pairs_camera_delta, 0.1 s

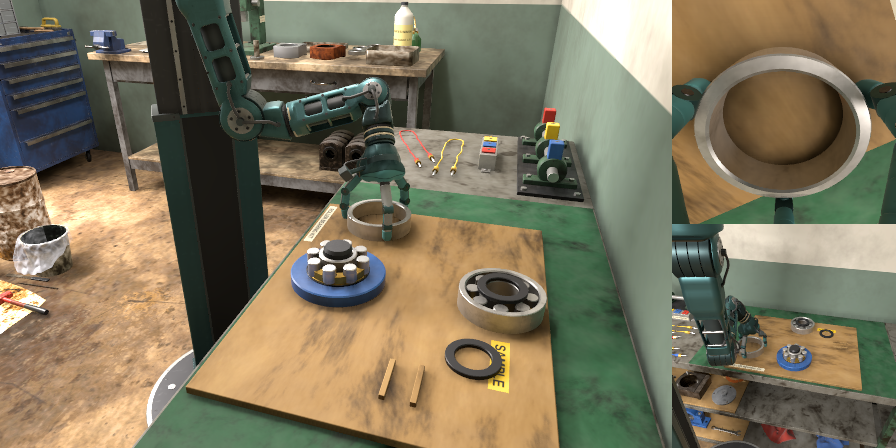R 89 -14 1056, 1 89 45, -15 -45 88, 125, tips 0 -71 153, 60 35 152, -62 36 153. Base. Camera 502, -1 -89 -46

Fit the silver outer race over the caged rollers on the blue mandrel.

position x=+0 y=-3 z=-2 rotation rx=+0.1 ry=-0.1 rz=-0.1 grip=-15 thumb thumb_x=+0 thumb_y=+26 thumb_z=+1 index index_x=-38 index_y=-21 index_z=-3 middle middle_x=+36 middle_y=-21 middle_z=-1 | base forward=+0 left=+0 turn_left=+0.0
